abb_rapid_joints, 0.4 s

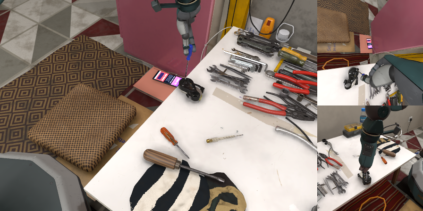R joints 20 58 59 50 -63, 679 -246 552, -26 -47 -84, 70 50 -51, 0, tips 29 42 123, 18 60 107, 4 48 121. Torso joints 286. Camera 80 -556 1086, 53 37 -76, 58 -82 0
MoveAbsJ [19.7,58.3,58.8,49.9,-62.9], vmax, fine, tool0;
g_MoveTo 0.0;
Set_thumb [28.6,42.3,123.3];
Set_index [18.2,59.6,107.3];
Set_middle [4.1,48.3,120.6];
Set_torso [286.4];

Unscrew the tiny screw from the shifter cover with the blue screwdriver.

MoveAbsJ [22.2,61.5,53.0,54.1,-36.0], vmax, fine, tool0;
Set_thumb [23.1,44.3,123.0];
Set_index [17.9,59.2,106.9];
Set_middle [4.4,46.5,119.6];
